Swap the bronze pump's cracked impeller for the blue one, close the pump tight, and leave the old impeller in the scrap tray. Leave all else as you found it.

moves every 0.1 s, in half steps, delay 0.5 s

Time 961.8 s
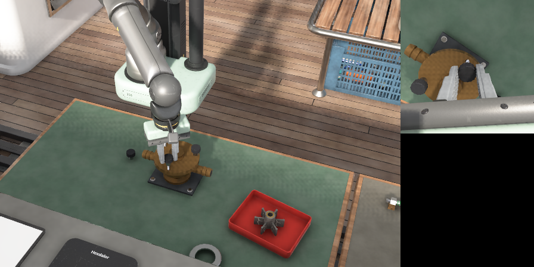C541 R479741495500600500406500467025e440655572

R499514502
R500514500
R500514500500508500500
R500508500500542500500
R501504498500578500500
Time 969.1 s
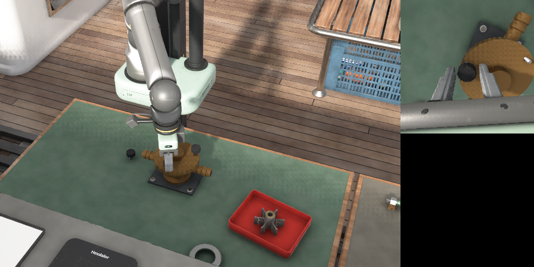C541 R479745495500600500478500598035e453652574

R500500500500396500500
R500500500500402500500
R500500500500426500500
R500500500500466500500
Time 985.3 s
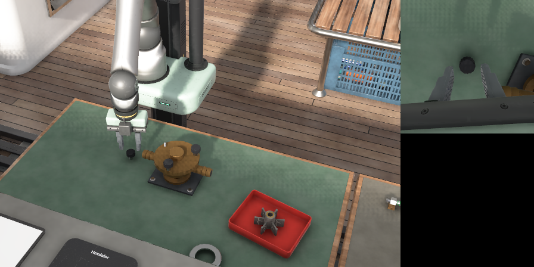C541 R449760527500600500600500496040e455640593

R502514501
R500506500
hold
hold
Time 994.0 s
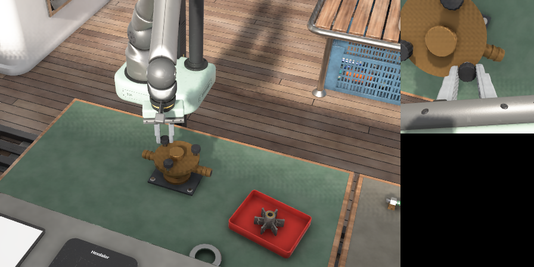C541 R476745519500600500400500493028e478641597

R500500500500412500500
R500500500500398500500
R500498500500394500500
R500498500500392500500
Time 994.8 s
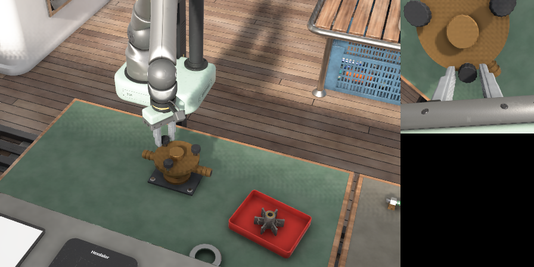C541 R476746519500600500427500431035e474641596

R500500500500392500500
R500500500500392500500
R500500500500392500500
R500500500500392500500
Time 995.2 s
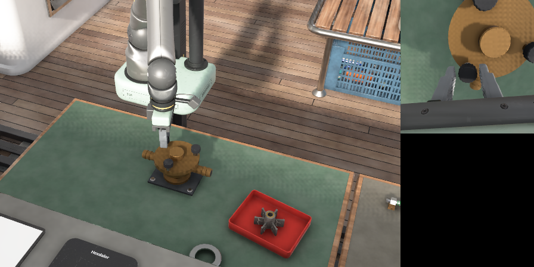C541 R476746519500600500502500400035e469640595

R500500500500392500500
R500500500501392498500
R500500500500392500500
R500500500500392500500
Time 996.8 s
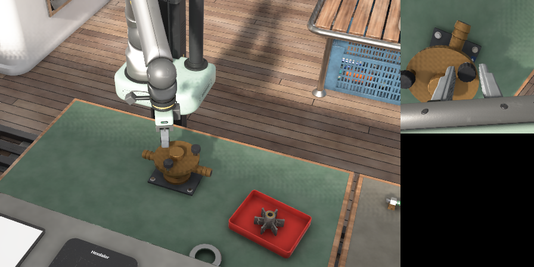C541 R476745519500600500479500598035e453640592

R500500500500394500500
R500500500500400500500
R500500500501422498500
R500500500501462498500
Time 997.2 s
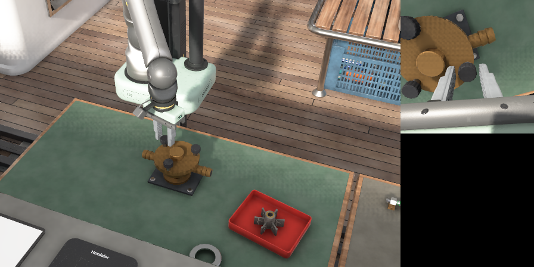C541 R476745519500600500414500550035e448640591

hold
hold
R500500500500500500465
hold
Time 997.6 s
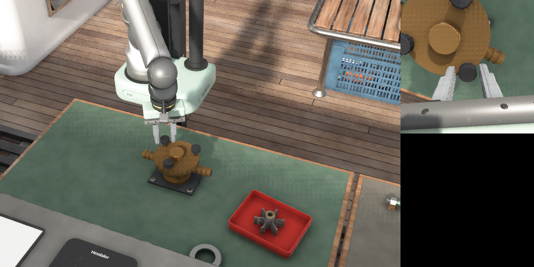C541 R476745519500600500403500476035e443642590

hold
hold
hold
hold
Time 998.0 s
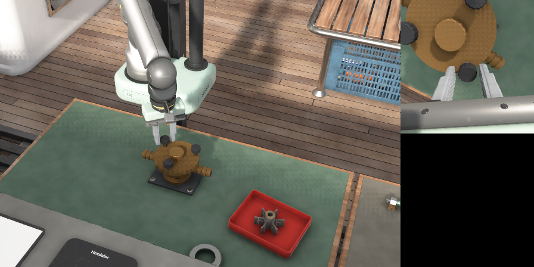C541 R476745519500600500406500467035e441642589

R500500500500542500500
R500500500500584500500
R500500500500600500500
R500500500500604500500
R500500500500606500500
R500500500500608500500
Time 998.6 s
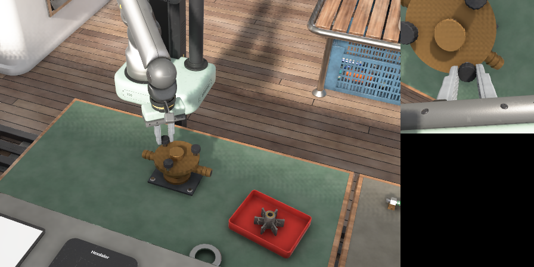C541 R476745519500600500404500471025e441642589

R500500500500608500500
R500500500500608500500
R500500500500608500500
R500500500500608500500
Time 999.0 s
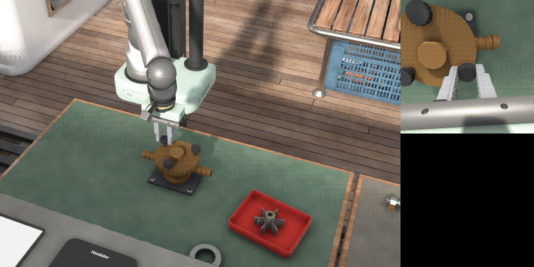C541 R476745519500600500411500546025e446641591

R500500500502608501500
R500500500502610501500
R500500500500608500500
R500500500500608500500
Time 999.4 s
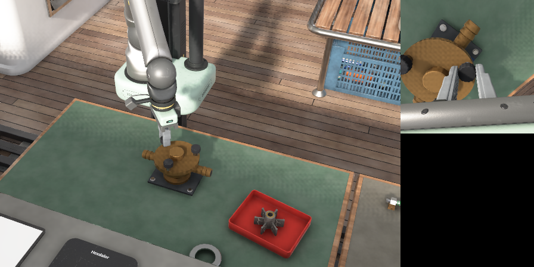C541 R476745518500600500474500597025e451640592

R500500500502608501500
R500500500500608500500
R500500500500608500500
R500500500500608500500
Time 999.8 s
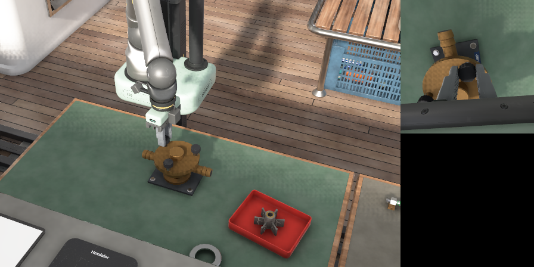C541 R476745518500600500554500584025e455640593

R500500500500608500500
R500500500500608500500
R500500500500608500500
R502500501500608500500
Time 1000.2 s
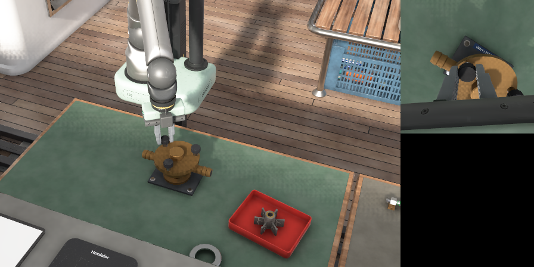C541 R476745518500600500599500517025e459639594

R502500501500606500500
R500500500500608500500
R500500500500608500500
R500500500500608500500
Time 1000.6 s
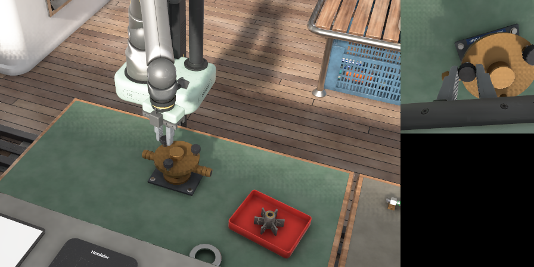C541 R476745518500600500579500438025e462639595

R502500501500608500500e527504505
R502500501500608500500
R502500501500608500500
R500500500500606500500
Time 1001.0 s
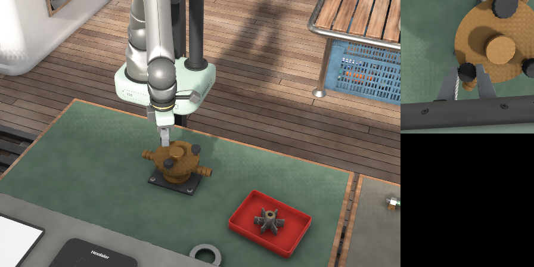C541 R476745518500600500507500400025e466640595

R500500500500602500500
R500500500500592500500e528506503
R500500500500556500500
hold
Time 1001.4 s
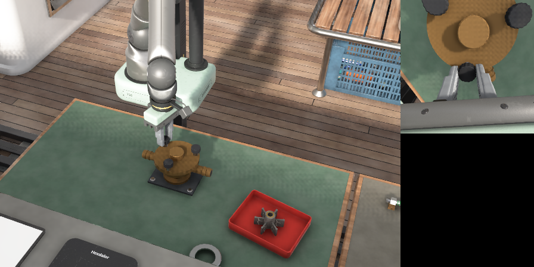C541 R476745519500600500431500427025e471640596

R500500500500502500500
hold
R500500500500500500510
hold
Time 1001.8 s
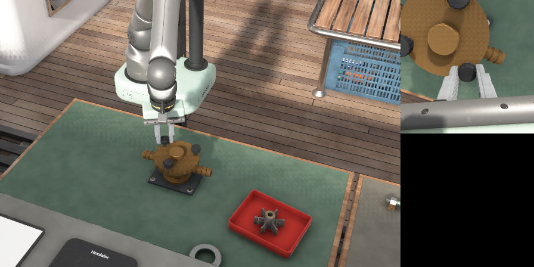C541 R476745519500600500400500490025e477641597

hold
hold
R500500500500492500500
R500500500500458500500
R500500500500422500500
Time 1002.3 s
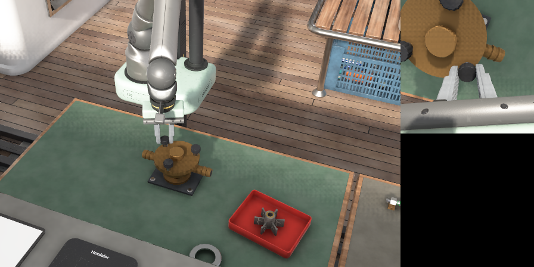C541 R476745519500600500400500494035e478642597

R500500500500402500500
R500500500500396500500
R500500500500394500500
R500500500500392500500
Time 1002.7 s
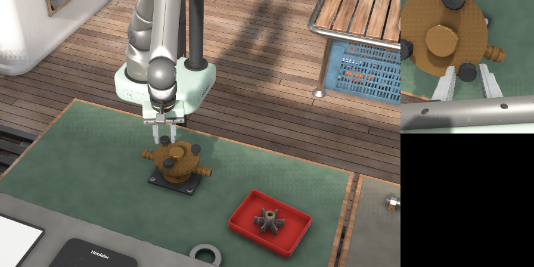C541 R476745519500600500401500487035e478642597

R500500500500392500500
R500500500500392500500
R500500500500392500500
R500500500500392500500
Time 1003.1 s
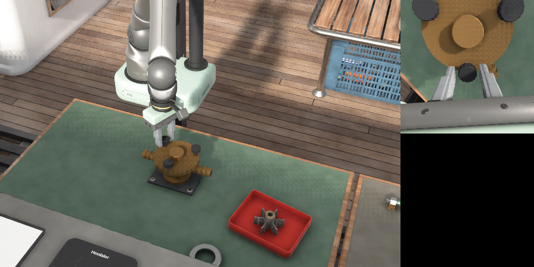C541 R476745518500600500437500423035e473641596

R500500500500392500500
R500500500500392500500
R500500500502392501500
R500500500502392501500
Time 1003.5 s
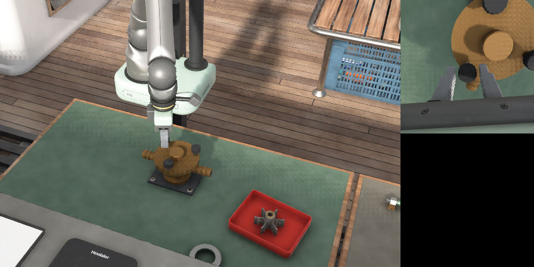C541 R476746519500600500514500401035e468640596

R500500500501394498500
R500500500501394498500
R500500500500392500500
R500500500500390500500e489500498
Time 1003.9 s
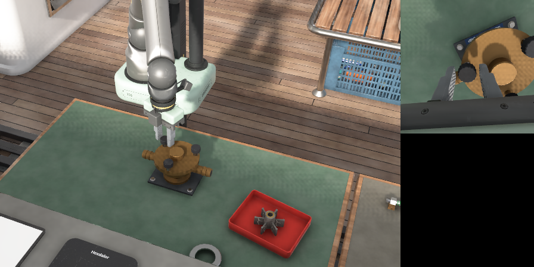C541 R476745519500600500583500444035e464639595

R500500500500392500500
R500500500500392500500
R500500500500392500500
R500500500500392500500
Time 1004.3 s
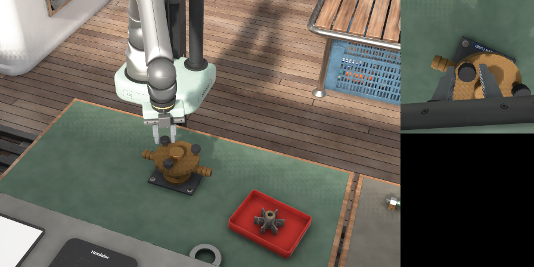C541 R476745518500600500597500523035e459639594

R500500500500392500500
R500500500500392500500
R500500500500392500500
R500500500500392500500
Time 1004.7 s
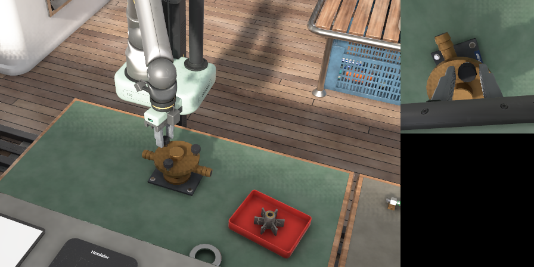C541 R476745518500600500548500588035e456640593

R500500500500392500500
R500500500500392500500
R499500502501392498500
R499500502501392498500
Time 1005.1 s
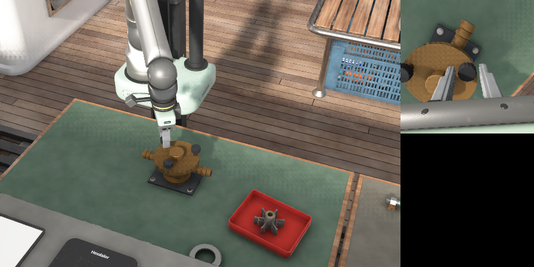C541 R476745518500600500468500595035e452640592

R500500500500398500500
R500500500500410500500
R500500500500446500500
R500500500500482500500
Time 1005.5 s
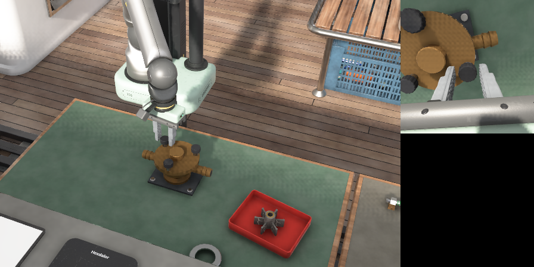C541 R476745518500600500408500539035e447641591

hold
R500500500500500500465
hold
hold
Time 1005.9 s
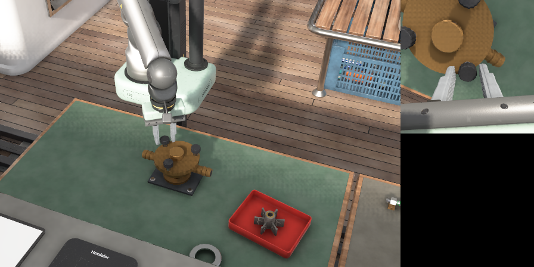C541 R476745519500600500405500470035e442642589

hold
hold
hold
R501500498500536500500
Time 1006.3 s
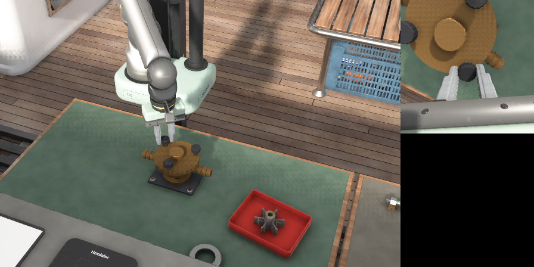C541 R476745519500600500406500466025e441642589

R501500498500572500500
R501500498498592499500
R500500500498604499500
R500500500500608500500
R500500500500608500500
R500500500500608500500
R500500500500608500500
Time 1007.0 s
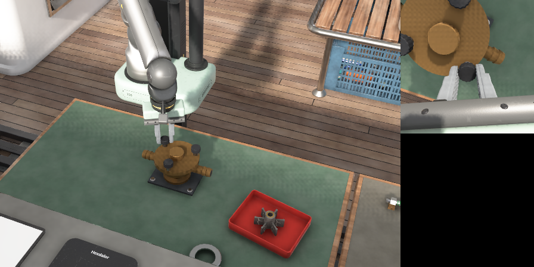C541 R476745519500600500400500492025e443642590

R500500500500608500500
R500500500500608500500
R500500500500608500500
R500500500500608500500
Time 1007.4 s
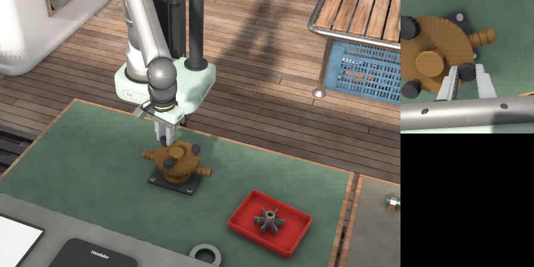C541 R476745519500600500426500567025e448641591

R499500502500608500500
R499500502500608500500
R499500502502608501500
R499500502502608501500
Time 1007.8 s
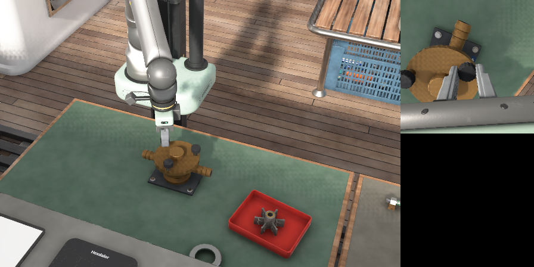C541 R476745518500600500500500600025e452640592

R499500502500608500500
R501500503500608500500
R501500503502608501500
R501500503502608501500
